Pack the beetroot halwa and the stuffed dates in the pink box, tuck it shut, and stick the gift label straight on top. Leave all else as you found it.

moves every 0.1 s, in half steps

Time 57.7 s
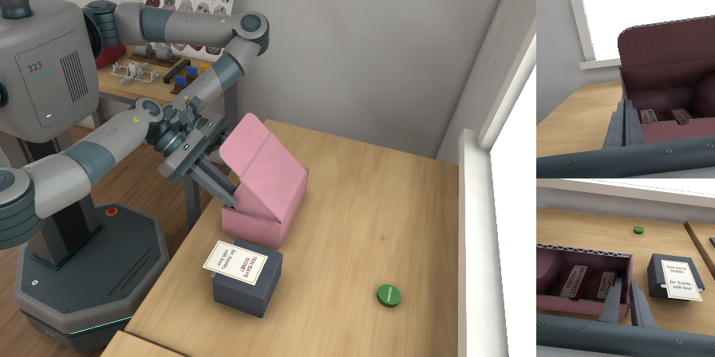C542 R490663417575560473464503407016e405614358 L507665461593516468468497405002e493617540

R458460503500498502500
R456454494501496504500
R461446475503494507500e451458464
R470440460506492510484e434452457
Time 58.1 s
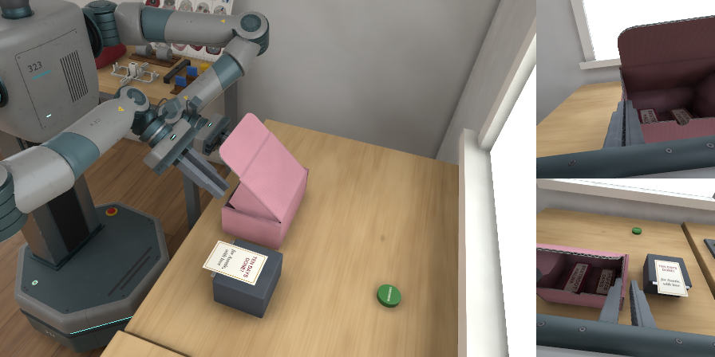C542 R483656415574562475466503406015e401609355 L507665461593516468468497405002e493617540

R488426462508490512500e433442458
R506416473511486515500
R523406491513484517500
R532406511514482520500
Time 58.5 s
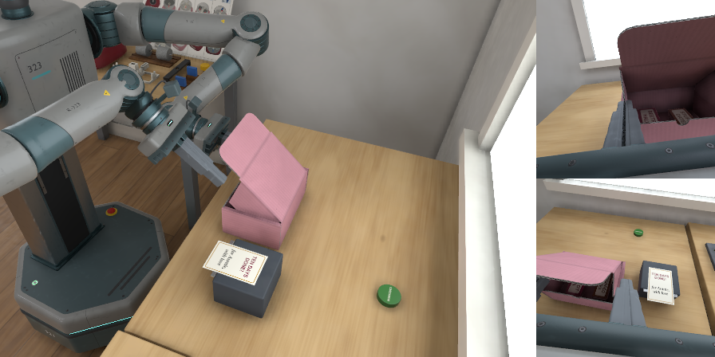C542 R484643410570570484473506404000e392600350 L507665461593516468468497405002e493617540

R537418545514482520500
R537436580513482517500
R539460617511484517500e577464566
R537478637511486515500e588468581
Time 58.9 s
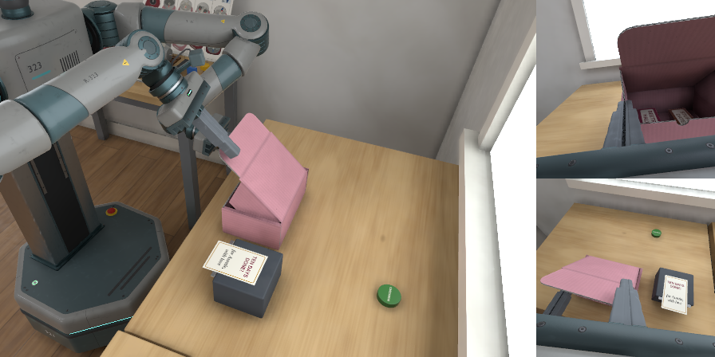C542 R491633423563577496481511402000e397592356 L507665461593516468468497405002e493617540

R532492642510486512500
R519502627508488510500
R498518592505492507500
R481530555
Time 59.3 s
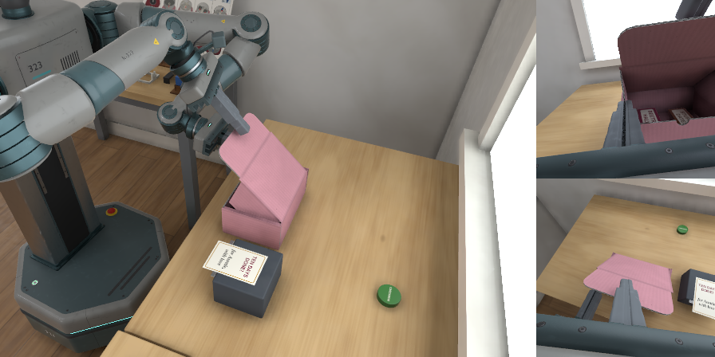C542 R494634443558581503486513402000e410589368 L507665461593516468468497405002e493617540

R472538526
R470542514
R476544507
R480548506
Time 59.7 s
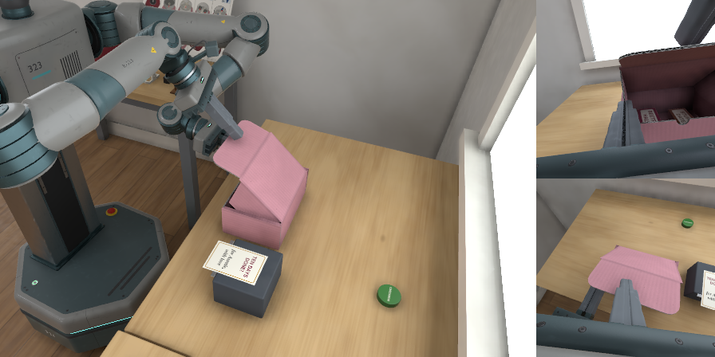C542 R490641445559581503487514402000e411592368 L507665461593515468468497405002e493617540

R489550504
R496550501
R502548498e504532493
R507546495e505528497
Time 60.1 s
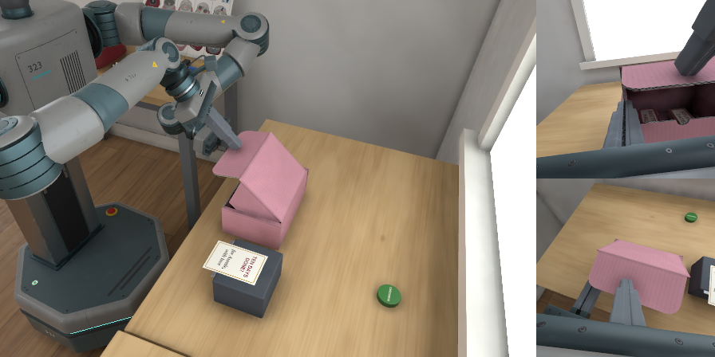C542 R490648445559581503487514402000e412597368 L507665461593515468468497405002e493617540

R512542494
R512534494
R507520495
R500506498
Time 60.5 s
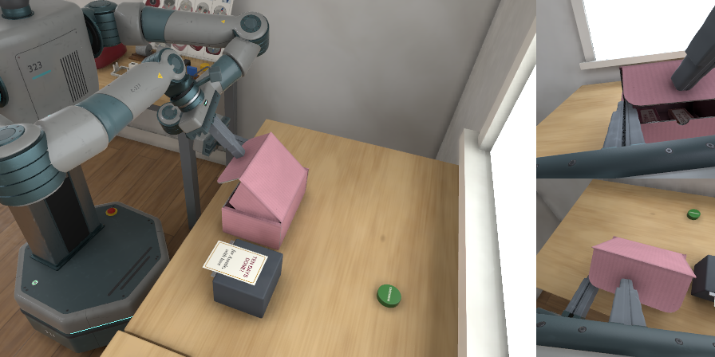C542 R492653445558581503487514402000e413600367 L507665461593515468468497405002e493617540

R496496501
L498498502500500500512
hold
R498498500 L493498505
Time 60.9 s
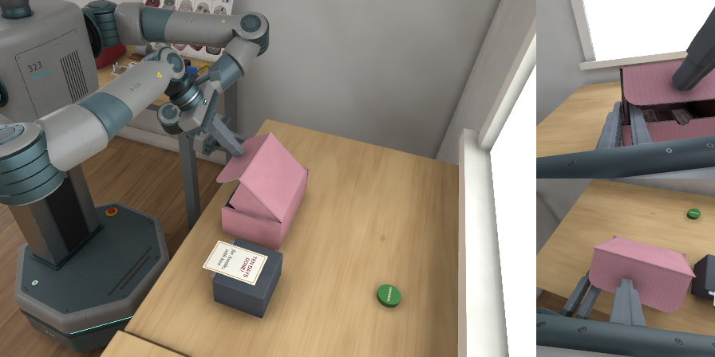C542 R491653445558581503487514402000e413599368 L507665461593515468468497405014e493617540

L481496510502498500500
L469492518
L469488530501504504500
L480486543500508508486e502474556
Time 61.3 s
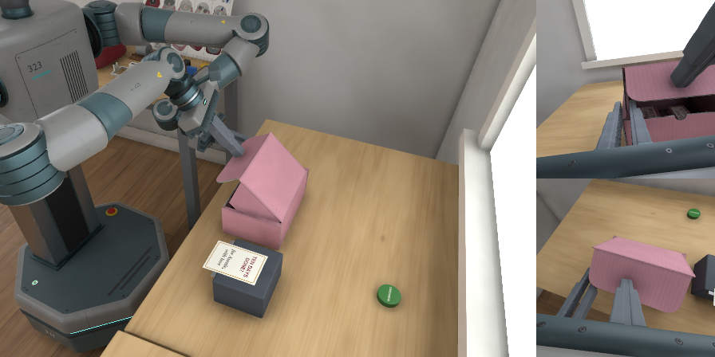C542 R491653445558581504487514402000e413599368 L503664464593517467467497406014e493618540

L502484556501516515500
L522482558501520525500
L546482543501520543500e473414683
L560480524499518561500
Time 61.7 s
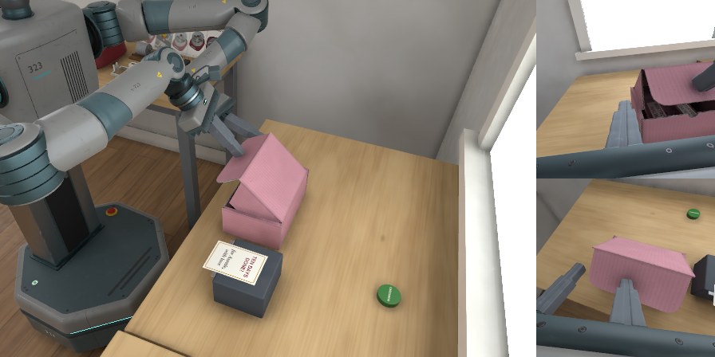C542 R491652445558581503487514402000e413600367 L507662472585532459459492409000e492608562

L567480503496516573500e452426661
L565480492495514577500e453440627
L557478482496514575500
L551476474497512569500
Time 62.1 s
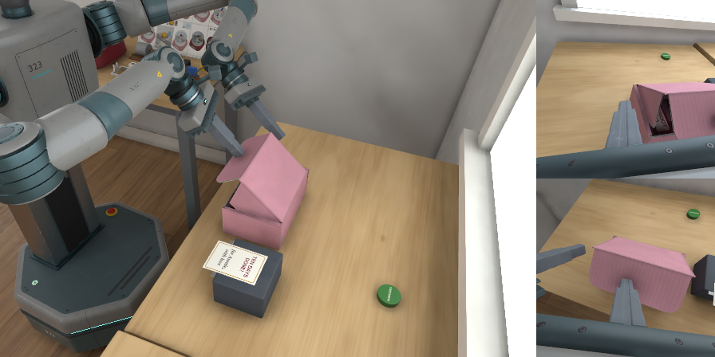C542 R491653445558581503487513402000e413599367 L519660472562563453459474412000e485597584

L544476469498510563500
L538480457503510560500e504466462
L535484444509510559500e524500430
L527490426516512557500e537516391
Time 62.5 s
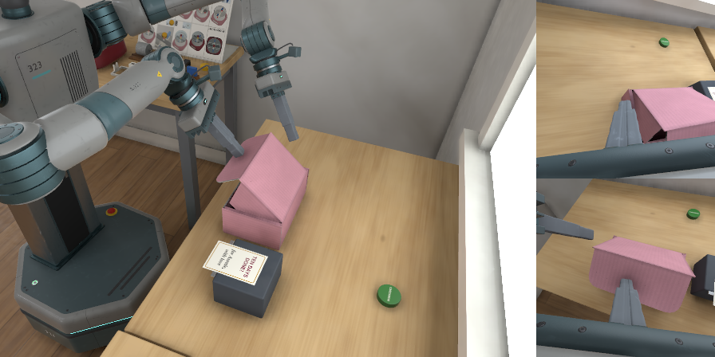C542 R491652445558581503486513402000e413599367 L526656465535581453466464413000e484590581

L515496407523514554500e542518350
L506500393527516551500
L497502387531516546500
L490504387528514539500
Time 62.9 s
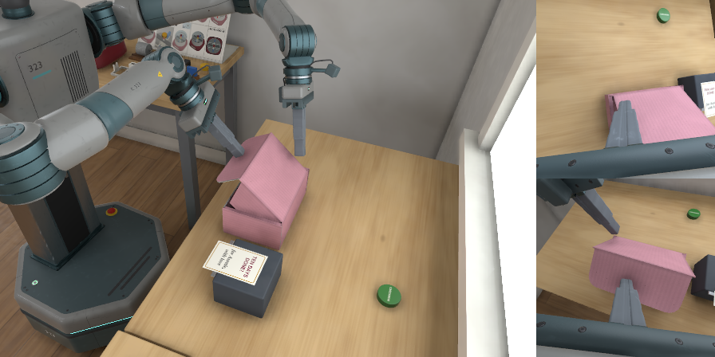C542 R491653445558581503487514402000e413599368 L528657448506593465468469411000e490592555

L481506401521510527500
L475510421513506517500
L473508445
L479508465
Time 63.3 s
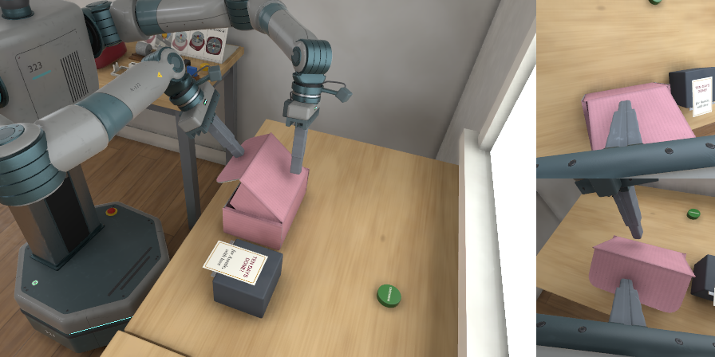C542 R491653445558581503487514402000e413599368 L524659435495596472468472409000e490595532

L488502481e495498474
L494502490e497498485
hold
hold
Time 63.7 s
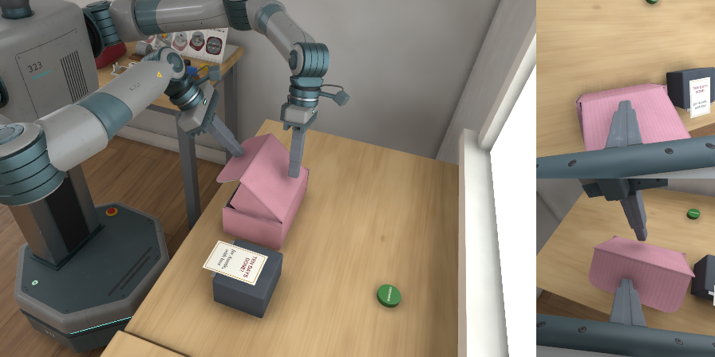C542 R491652445558581503487514402000e413599367 L523659433495596472468472409000e489594529

hold
L498498502
L496498501
L493500503
L491504502
L487510503
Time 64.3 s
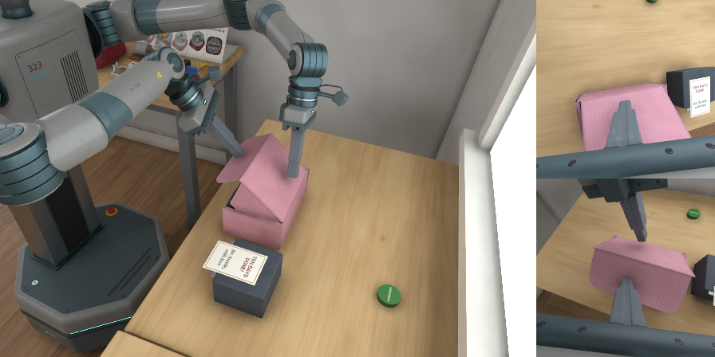C542 R491653445558581503487514402000e413599367 L523659434495596472468472410000e489594530

R502504498 L487512503500502498500
R505514497 L487510503
R509522496500502498500 L489506502
R511526496 L491504502
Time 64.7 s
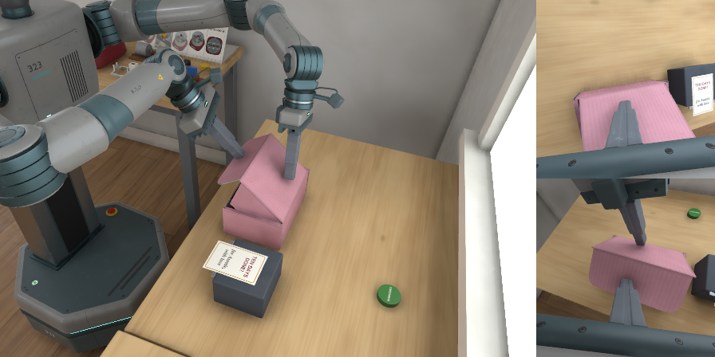C542 R492654444558581503487514402000e413601367 L521661434496596472467473410000e490595531

R513524495
R515522495 L493502503
R515520495 L493502503
R515518495 L493502503
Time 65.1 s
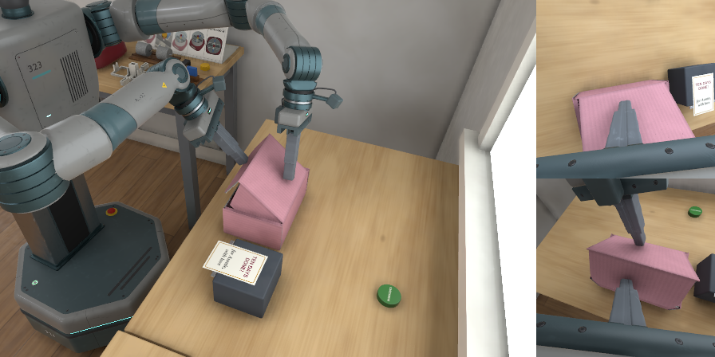C542 R494658444559581503486514402000e413603367 L521662434496596472467473410000e490595531

R513516495 L493502503
R509512496 L493504503502500502500
R504512499 L491504502
R498514502 L489506504
